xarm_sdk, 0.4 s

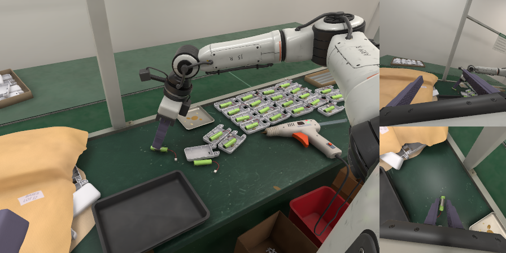R 446 -508 40, 30 6 -95, 12 -99 -2, 23. L 423 -33 314, 48 -88 -7, -79 -46 42, 128. Camera 216 -8 520, 21 -76 -62, -96 -28 2
right.set_servo_cartesian([445.6, -508.4, 39.6, -178.7, -17.8, 6.6])
right.set_gripper_position(152)
left.set_servo_cartesian([423.5, -32.9, 314.4, 99.6, -65.1, 19.8])
left.set_gripper_position(850)

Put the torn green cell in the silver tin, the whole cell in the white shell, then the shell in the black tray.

right.set_servo_cartesian([445.3, -508.5, 22.4, -178.7, -18.0, 6.6])
